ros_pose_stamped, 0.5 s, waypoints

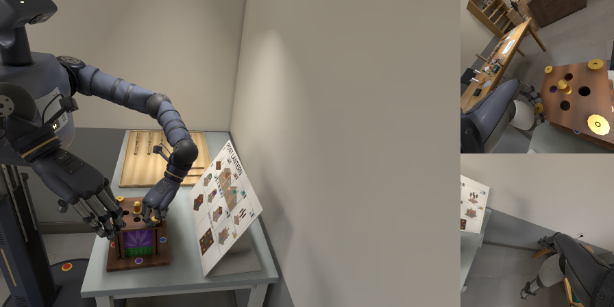R 399 -420 418, 0 0 -100, 97 -26 0, 96, tips 15 -12 123, 21 106 124, 4 106 125, -13 107 122, -28 104 102. L 455 -148 171, 1 0 -100, 59 81 0, 18, tips 16 -31 124, 23 -63 125, 6 -63 125, -10 -41 57, -22 -41 52. Base. Camera 615 -836 817, 5 87 -50, 99 1 11
right_pose: {position: {x: 0.3992, y: -0.4201, z: 0.4176}, orientation: {x: 0.794, y: 0.608, z: 0.001, w: 0.000}}
right_gripper: {position: 0.0960}
right_thumb: {thumb_x: 0.0150, thumb_y: -0.0121, thumb_z: 0.1231}
right_index: {index_x: 0.0211, index_y: 0.1057, index_z: 0.1242}
right_middle: {middle_x: 0.0040, middle_y: 0.1063, middle_z: 0.1253}
right_ring: {ring_x: -0.0125, ring_y: 0.1067, ring_z: 0.1216}
right_little: {little_x: -0.0281, little_y: 0.1044, little_z: 0.1022}
left_pose: {position: {x: 0.4545, y: -0.1484, z: 0.1710}, orientation: {x: 0.308, y: 0.952, z: 0.002, w: 0.002}}
left_gripper: {position: 0.0177}
left_thumb: {thumb_x: 0.0162, thumb_y: -0.0308, thumb_z: 0.1236}
left_index: {index_x: 0.0232, index_y: -0.0634, index_z: 0.1248}
left_middle: {middle_x: 0.0059, middle_y: -0.0635, middle_z: 0.1247}
left_ring: {ring_x: -0.0096, ring_y: -0.0411, ring_z: 0.0572}
left_little: {little_x: -0.0216, little_y: -0.0405, little_z: 0.0516}
base: {forward: 0.0000, left: 0.0000, turn_left: 0.000}

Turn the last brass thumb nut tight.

right_pose: {position: {x: 0.3997, y: -0.4205, z: 0.4172}, orientation: {x: 0.793, y: 0.609, z: 0.001, w: 0.000}}
right_thumb: {thumb_x: 0.0149, thumb_y: -0.0120, thumb_z: 0.1231}
left_pose: {position: {x: 0.4542, y: -0.1504, z: 0.1716}, orientation: {x: 0.510, y: 0.860, z: -0.002, w: 0.000}}
left_gripper: {position: 0.0199}
left_thumb: {thumb_x: 0.0162, thumb_y: -0.0288, thumb_z: 0.1240}
left_index: {index_x: 0.0231, index_y: -0.0651, index_z: 0.1249}
left_middle: {middle_x: 0.0059, middle_y: -0.0655, middle_z: 0.1248}
left_ring: {ring_x: -0.0097, ring_y: -0.0412, ring_z: 0.0571}
left_little: {little_x: -0.0212, little_y: -0.0405, little_z: 0.0516}
base: {forward: 0.0002, left: 0.0000, turn_left: 0.000}
